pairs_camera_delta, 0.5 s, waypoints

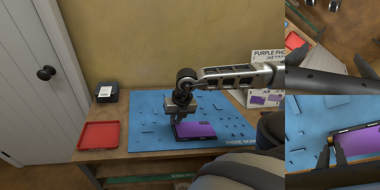R 138 113 514, 0 77 64, 100 -4 4, 15. L -272 106 141, 0 77 64, -82 37 -44, 110. Base. Head -35 39. Camera 477, 0 -77 -64

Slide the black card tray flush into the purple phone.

R: position x=+95 y=+38 z=-40 rotation rx=-0.2 ry=+0.1 rz=-0.1 grip=-4 | L: position x=+0 y=+0 z=+0 rotation rx=+0.0 ry=+0.0 rz=+0.0 | head pan=+0.1 tilt=+0.0
